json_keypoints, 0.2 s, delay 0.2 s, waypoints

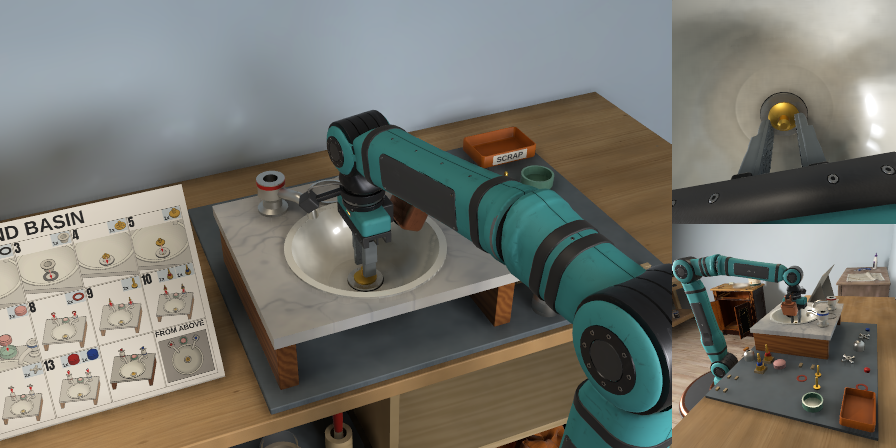R 521 119 93, 0 -2 -100, 99 12 -1, 26. Camera -496 402 924, 79 -18 -58, -25 -97 -3
{"arm": {"points": [521.2, 121.3, 213.4, 498.1, 116.6, 93.6, 543.3, 121.9, 93.3]}}

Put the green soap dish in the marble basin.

{"arm": {"points": [525.7, 58.2, 273.4, 482.1, 51.1, 153.7, 568.4, 61.1, 153.2]}}
